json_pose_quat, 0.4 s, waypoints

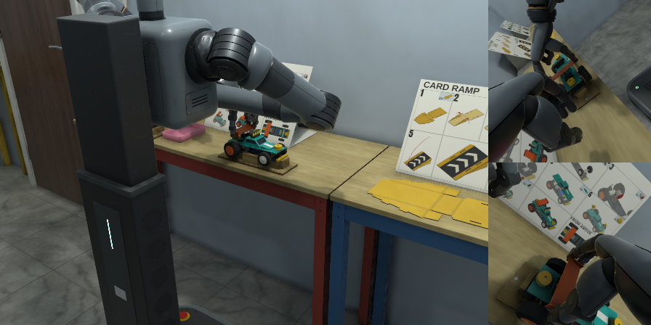R 416 26 110, -1 3 -100, 100 -1 -1, 83, tips 17 -1 124, 28 98 125, 6 98 124, -14 43 56. L 430 211 151, 2 0 -100, 3 100 0, 25, tips 17 -26 123, 25 -67 124, 6 -67 124, -13 -40 67. Base. Camera -785 -938 673, 71 57 -41, 61 -79 -4
{"right": {"position": [0.416, 0.026, 0.110], "rotation": [0.013, -0.709, -0.705, -0.006], "gripper": 0.083, "thumb": [0.017, -0.001, 0.124], "index": [0.028, 0.098, 0.125], "middle": [0.006, 0.098, 0.124], "ring": [-0.014, 0.043, 0.056]}, "left": {"position": [0.430, 0.211, 0.151], "rotation": [0.007, 0.014, 1.000, 0.002], "gripper": 0.025, "thumb": [0.017, -0.026, 0.123], "index": [0.025, -0.067, 0.124], "middle": [0.006, -0.067, 0.124], "ring": [-0.013, -0.040, 0.067]}, "base": [0.000, 0.000, 0.000]}

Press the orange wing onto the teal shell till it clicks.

{"right": {"position": [0.415, 0.026, 0.098], "rotation": [0.013, -0.709, -0.705, -0.008], "gripper": 0.068, "thumb": [0.020, 0.034, 0.122], "index": [0.027, 0.079, 0.127], "middle": [0.006, 0.080, 0.123], "ring": [-0.013, 0.043, 0.056]}, "left": {"gripper": 0.024, "index": [0.026, -0.066, 0.124]}}
